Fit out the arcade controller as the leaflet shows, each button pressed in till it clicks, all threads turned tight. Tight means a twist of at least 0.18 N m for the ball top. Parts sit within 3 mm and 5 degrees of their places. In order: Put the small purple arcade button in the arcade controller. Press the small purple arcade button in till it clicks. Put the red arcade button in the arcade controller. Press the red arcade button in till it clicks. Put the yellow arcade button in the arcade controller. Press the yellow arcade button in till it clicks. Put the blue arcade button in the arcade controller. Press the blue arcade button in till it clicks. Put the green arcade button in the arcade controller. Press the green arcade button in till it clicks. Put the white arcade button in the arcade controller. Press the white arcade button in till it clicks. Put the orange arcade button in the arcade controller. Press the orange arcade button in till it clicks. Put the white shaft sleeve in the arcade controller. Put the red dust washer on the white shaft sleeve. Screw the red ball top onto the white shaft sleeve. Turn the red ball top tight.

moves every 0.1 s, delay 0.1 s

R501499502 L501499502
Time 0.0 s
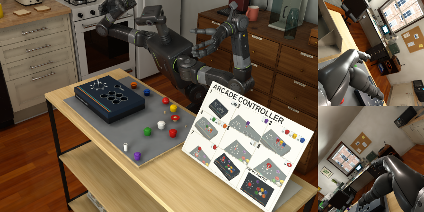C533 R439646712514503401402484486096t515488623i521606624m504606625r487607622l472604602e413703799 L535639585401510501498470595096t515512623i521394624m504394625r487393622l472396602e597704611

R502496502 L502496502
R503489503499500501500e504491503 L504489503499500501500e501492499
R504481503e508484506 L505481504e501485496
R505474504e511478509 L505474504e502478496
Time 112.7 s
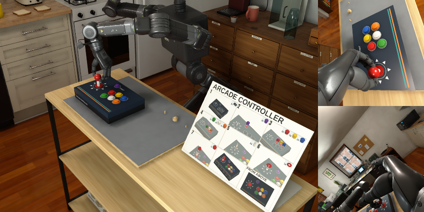C533 R439614712514503401402484486096t515488623i521606624m504606625r487607622l472604602e427674808 L428701623471593524428463558026t515476624i524433626m507435625r490460562l479461557e502639625

L498499498500559501500t502485496i498511497m500507497r500500497l500500498
L497499499500560500500l500500498
L497499500500560500500r500499497l500500498e511504488
L496498501500560501500
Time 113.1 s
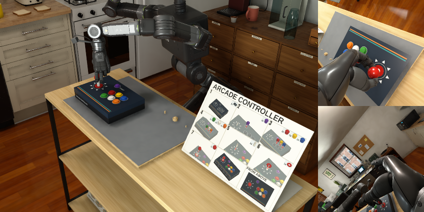C533 R439614712514503401402484486096t515488623i521606624m504606625r487607622l472604602e427674808 L428701622499593537495463593026t515476624i524434626m506436625r490460559l479460554e508640620

L496498503500560501500l500499498
L497498504500560501500e506511489
L497498505501560500500r499499499e503512492
L498498506501560500500e500515493
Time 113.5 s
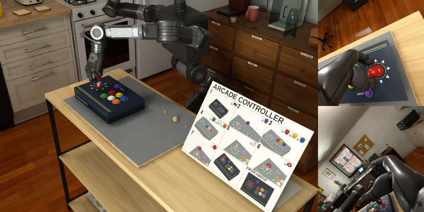C533 R439614712514503401402484486096t515488623i521606624m504606625r487607622l472604602e427674808 L428701622527593526566463565026t515475624i524434626m507435625r490459557l478459552e510644616

L499498506501560500500e497516495
L500498507501560501500r500498499l500499499e494516497
L501498507501560500500e491516501
L502498507501560500500e489517503
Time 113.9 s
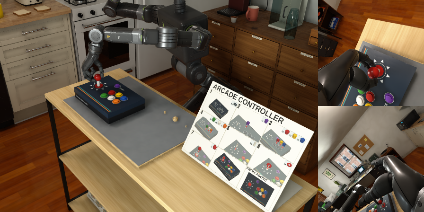C533 R438614712514503401402484486096t515488623i521606624m504606625r487607622l472604602e427674808 L427701622537593497592462492026t514475624i524434626m507435625r490457556l478458551e508650614

L503498507501560500500e487514506
L504498506501560500500e485511509
L505498505500560500500
L506498504500559499500
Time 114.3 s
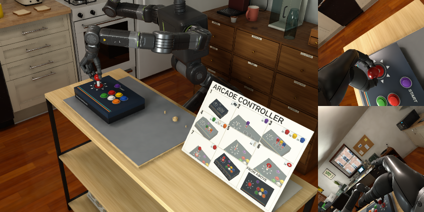C533 R438614712514503401402484486096t515488623i521606624m504606625r487607622l472604602e427673808 L427701623522593470555463426026t514475624i524434626m507435625r490457556l478458550e503655617

L507499503500560499500
L507498502501560499500e485503513
L507498501500560499500t503487497m499506498e487500512
L507498500500560500500t504485497e490499509
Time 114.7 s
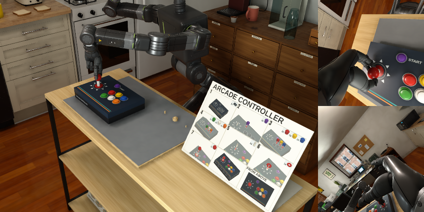C533 R438614712514503401402484486096t515488623i521606624m504606625r487607622l472604602e427674808 L427701623492593463481463409026t514476624i524434626m507435625r490457556l478458550e498657621

L506498499500560500500t504486497i499510497e494498507
L506498497500560500500t503485497
L505498497500559499500t502484496i499511497
L504498496500550499500
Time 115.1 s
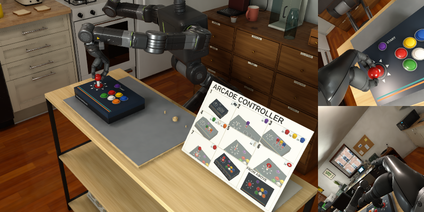C533 R438614712514503401402484486096t515488623i521606624m504606625r487607622l472604602e427674808 L428701624467593482419462455026t516476624i524434626m506436625r490457556l478458550e497656622

L503498498500529500500t502486497i498510497
Lt502487497m500504498
L502498500500501500500t502488498i498509498m500504499
Lt502486497
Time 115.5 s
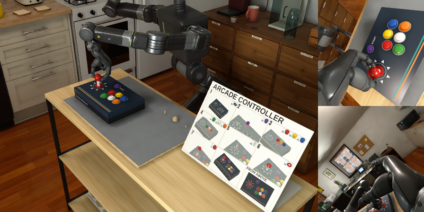C533 R438614712514503401402484486096t515488623i521606624m504606625r487607622l472604602e427674808 L428701623463593495408462486026t515476624i524434626m506436625r490457556l478458550e497657622

Lt501490498i499507498m500503499
L501499500500497500500t500496499i500503499m500501499
L501499500500493500500t500501500i500500499m500500499e499496503
L501498501500476500500i500499500m500499500
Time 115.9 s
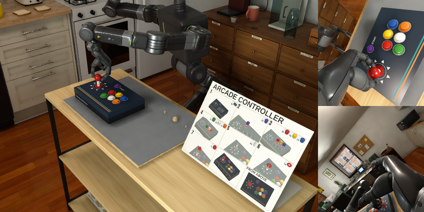C533 R438614712514503401402484486096t515488623i521606624m504606625r487607622l472604602e427674808 L428701624463593494409463484028t515477624i524433626m506436625r490457556l478458550e497656622

L500498502500455500500t501501500i500498500m500498500
L498499503500442500500t501502500i500498500m500498500
L498500502500439500500t501504500i500495500m500495500e501502498
L498499502500438500500i500494500m500494500r500501502l500501501
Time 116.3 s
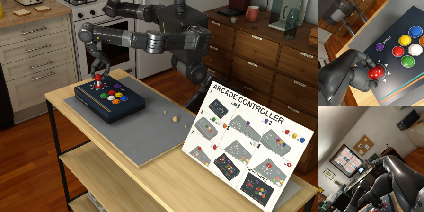C533 R438614712514503401402484486096t515488623i521606624m504606625r487607622l472604602e427674808 L427701624475593473436463433032t515479625i524431626m506433625r490457556l478458550e496657623

L498498501500438500500t500501500i500496500r500502506l500501504
L497499500500439501500t499498500r500502504l501502507e510498490
L497499499500439501500m501499500r500502506
L498498497500438500500i500501500r500501505l500500502
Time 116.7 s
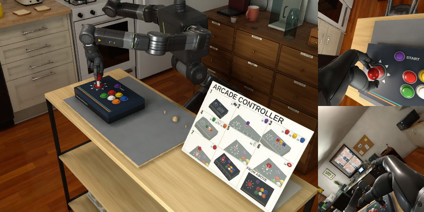C533 R438614712514503401402484486096t515488623i521606624m504606625r487607622l472604602e427674808 L427701623505593463511462408039t515480625i524426626m506427625r490459561l478460556e500656619

L499499497500438500500l500500502e515492489
L499499497500439500500
L500498497500439501500r500500501e514486492
L501499496500439501500r500500501
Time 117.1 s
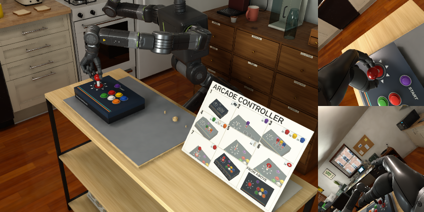C533 R439614712514503401402484486096t515488623i521606624m504606625r487607622l472604602e427674808 L427701623532593480578462450037t515480625i524427626m507427625r490460565l478460558e506652615

L501499496500439500500l501501501
L502499496500438500500e507485501
L502498497500438500500e505481505
L504499497500438500500
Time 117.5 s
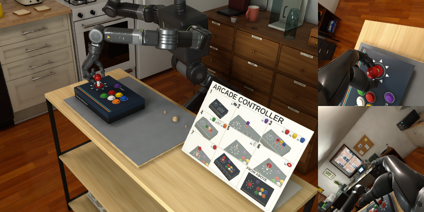C533 R438614712514503401402484486096t515488623i521606624m504606625r487607622l472604602e427674808 L427701622536593512588462528037t515480625i524427626m507427625r490460566l479461559e510646615

L504499498500439500500
L505499499499438500500e494486512
L505498499499438500500e491485515
L505498500500438500500e489489515
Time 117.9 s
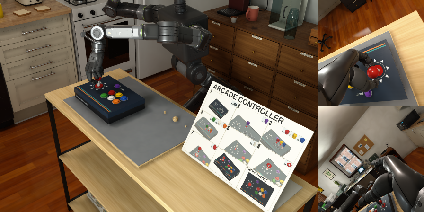C533 R439614712514503401402484486096t515488623i521606624m504606625r487607622l472604602e427674808 L428701622514593535535463586037t515480625i524427626m507427625r490460566l479461559e509640619

L505499501500438500500e487495514
L505499502500438499500e485498515
L504499502500438499500e484500515
L503499503500438500500e485501514
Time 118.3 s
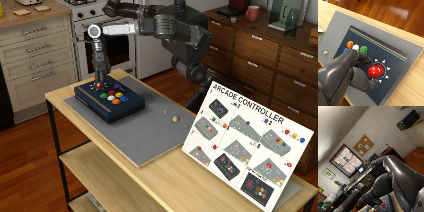C533 R438614712514503401402484486096t515488623i521606624m504606625r487607622l472604602e427674808 L428701623482593533456462582037t515480625i524427626m507427625r490460566l479461559e504638624

L503500504500440500500
L503499503500459500500
L502499501500482500500
hold
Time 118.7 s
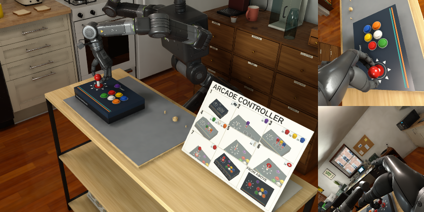C533 R438614712514503401402484486096t515488623i521606624m504606625r487607622l472604602e427674808 L428701623465593514414463535037t515480625i524427626m507427625r490460566l479461559e500639627

hold
hold
Lt500495500i500506500m500505500
Lt500494500i500507500
Li500507500m500505500
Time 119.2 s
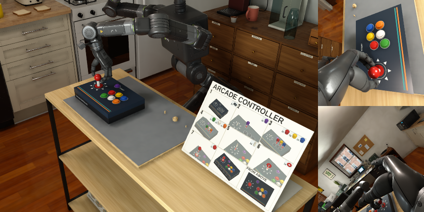C533 R438614712514503401402484486096t515488623i521606624m504606625r487607622l472604602e427674808 L428701623465593514414463533032t515477625i524430626m507430625r490460566l479461559e500639627

Lt500500499i499502500m500505500
Li499502499m500505500
Lm500505500
Lt501496500i500505499m500501499
Lt501490499i500507499m500502499r500500498l500500499
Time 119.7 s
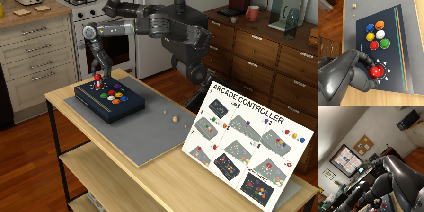C533 R439614712514503401402484486096t515488623i521606624m504606625r487607622l472604602e427674808 L428701623465593514414463534028t515477624i524433626m507435625r490460566l479461559e500639627

Lt501485497i499509498m499505497r500500497l500500497
Lt501484496i499509497m499506497l501500497
L501499499500509500500i498510497m499507497r500500497
L500499497500532500500m500506498r500500497l501499498e505497497
L500498496500552500500i498511498l500500498
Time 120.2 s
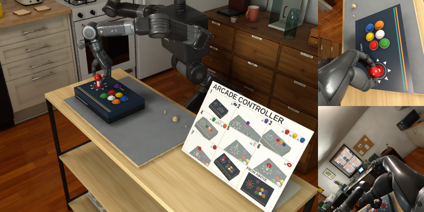C533 R438614712514503401402484486096t515488623i521606624m504606625r487607622l472604602e427674808 L428701623467593517417463542026t515475624i524433626m506436624r490460563l479461556e501639626

L499498496500561500500t502486497r500500497l500500498
L497499497500562500500l500500498e513501488
L497499498500562501500r500499497l500499498
L496499500500562501500e512504487
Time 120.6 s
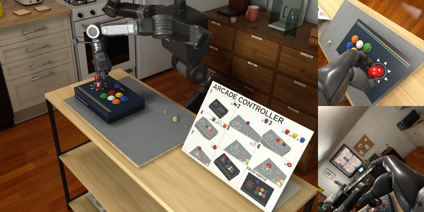C533 R439614712514503401402484486096t515488623i521606624m504606625r487607622l472604602e427674808 L428701622491593536477463590026t514475624i524433626m506436625r490460559l479460553e507639621

L496499501500562500500e509507488
L496499503500562500500i499511497r500499498l500499499e506510489
L496499504500563501500e505514488
L497499505501562501500e502515490
